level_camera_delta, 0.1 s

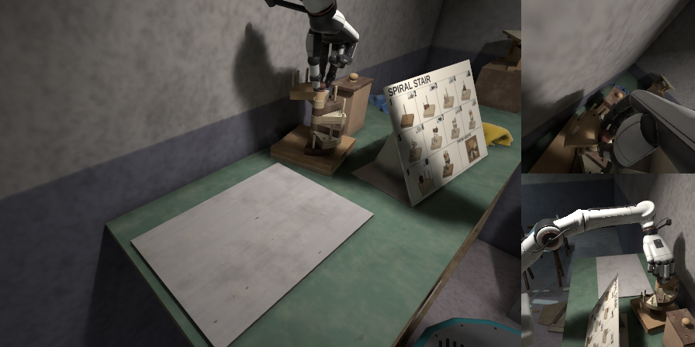R 165 266 843, 0 100 0, 57 0 82, 24, tips 20 44 176, 35 89 178, 8 89 178, -15 61 79, -31 59 72. Base. Camera 1349, 0 56 83, 100 1 0

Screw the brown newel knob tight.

R501499499499475499509t500494500i500507500m500506500r500499502l500499502 B500500500
